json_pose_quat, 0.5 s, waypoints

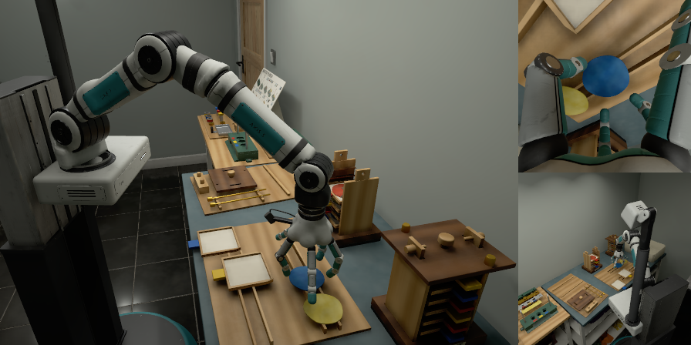R 664 -225 62, 0 0 -100, 96 29 0, 88, tips 0 -52 147, 113 -37 129, 30 42 147, -30 42 146, -113 -37 129. Base. Camera 577 -913 647, -4 90 -44, 100 4 -1
{"arm": {"position": [0.664, -0.225, 0.062], "rotation": [0.000, -0.596, -0.803, -0.001], "gripper": 0.088, "thumb": [0.000, -0.052, 0.147], "index": [0.113, -0.037, 0.129], "middle": [0.030, 0.042, 0.147], "ring": [-0.030, 0.042, 0.146], "little": [-0.113, -0.037, 0.129]}, "base": [0.000, 0.000, 0.000]}

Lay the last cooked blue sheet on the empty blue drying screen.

{"arm": {"position": [0.663, -0.221, 0.039], "thumb": [0.000, -0.053, 0.146], "middle": [0.031, 0.042, 0.146], "little": [-0.114, -0.037, 0.129]}}
